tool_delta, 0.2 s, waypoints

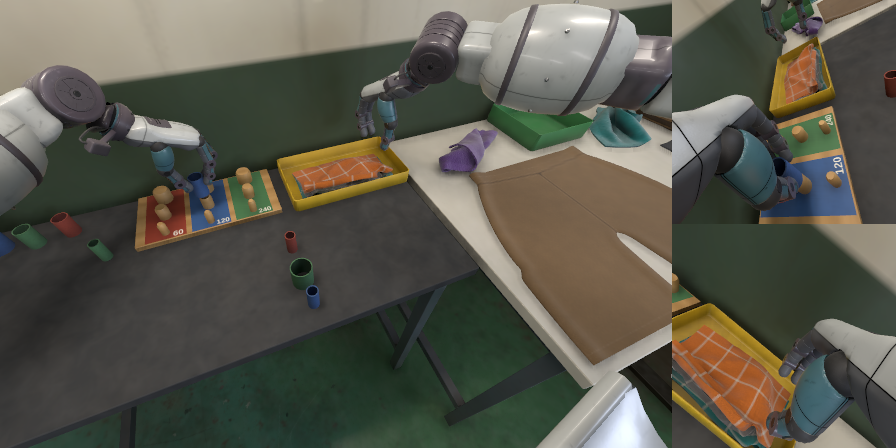R 98 401 644, 0 100 0, -53 0 85, 52, tips 21 22 153, 30 94 154, 6 94 154. L -313 429 509, 2 100 3, -75 3 -66, 23, tips 22 -35 153, 30 -77 155, 5 -80 154. Head -32 49. Camera 529, 0 75 66, 100 0 0

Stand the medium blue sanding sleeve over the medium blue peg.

R500500500500500500501t500499500i500500500m500499500 L500501500500499500485t501491498i500507498m500504499 E502500
